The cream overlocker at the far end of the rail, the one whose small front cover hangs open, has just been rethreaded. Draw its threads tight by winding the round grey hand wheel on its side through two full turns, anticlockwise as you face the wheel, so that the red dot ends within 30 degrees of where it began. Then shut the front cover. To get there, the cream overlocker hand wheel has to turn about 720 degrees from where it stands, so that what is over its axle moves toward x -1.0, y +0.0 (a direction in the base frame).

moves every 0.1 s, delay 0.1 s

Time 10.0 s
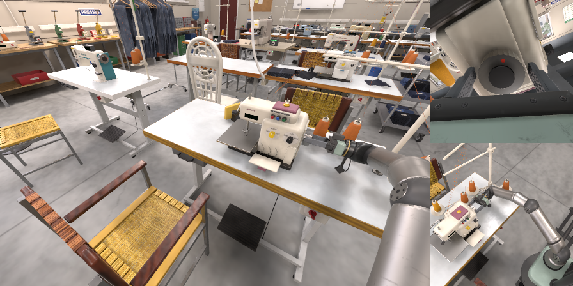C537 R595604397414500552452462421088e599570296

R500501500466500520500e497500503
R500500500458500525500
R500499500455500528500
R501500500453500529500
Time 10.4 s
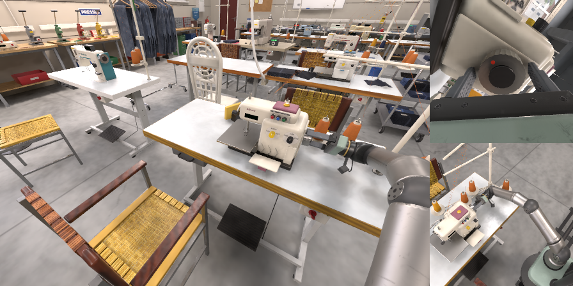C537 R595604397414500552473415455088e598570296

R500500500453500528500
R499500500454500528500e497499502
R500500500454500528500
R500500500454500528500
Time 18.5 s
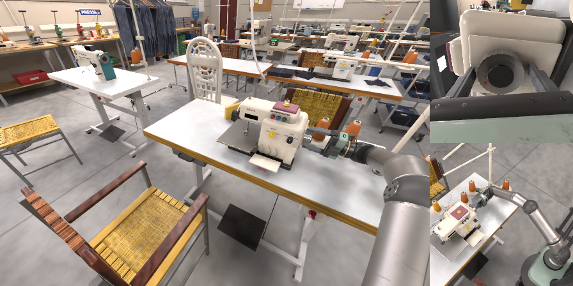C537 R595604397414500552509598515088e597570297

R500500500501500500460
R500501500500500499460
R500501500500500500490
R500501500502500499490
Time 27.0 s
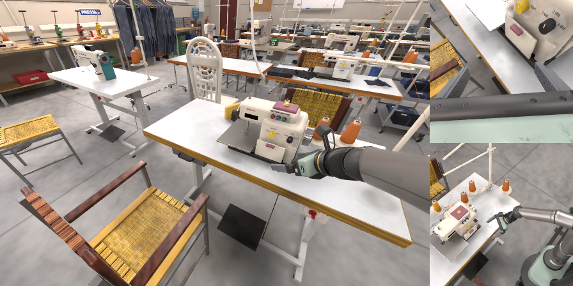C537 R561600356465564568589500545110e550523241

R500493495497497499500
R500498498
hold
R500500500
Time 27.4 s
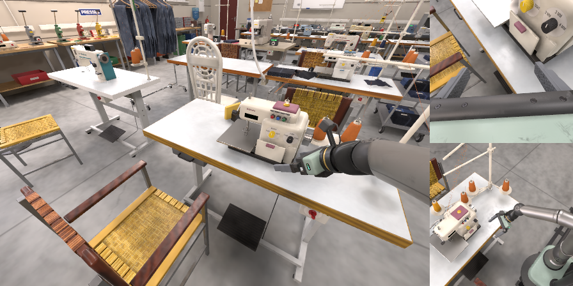C537 R561597353464567565588500548110e549522239

hold
hold
hold
hold
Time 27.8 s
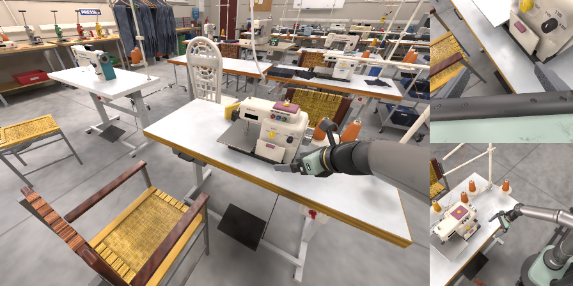C537 R561597353464567565588500548110e549522239

hold
hold
hold
hold
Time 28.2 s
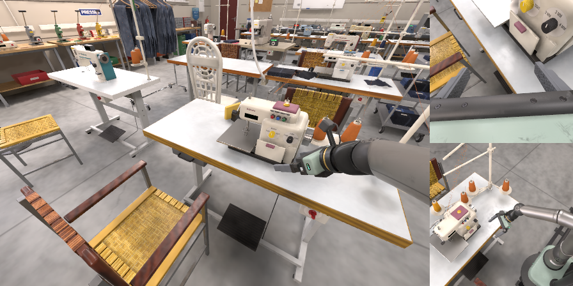C537 R561597353464567565587500548110e549522239

done
